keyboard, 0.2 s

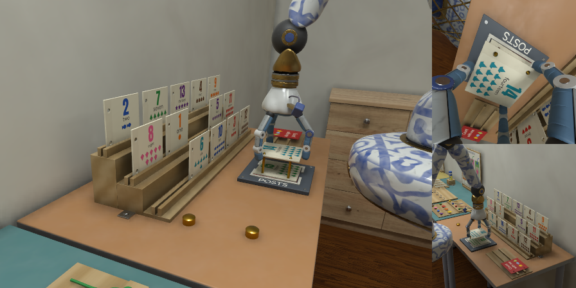R 158 235 691, 1 100 0, -93 1 37, 112, tips 0 -64 148, 56 30 147, -56 30 147. Base. Camera 301, 1 31 95, 100 -5 0

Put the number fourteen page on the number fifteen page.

> a1 f3 x15
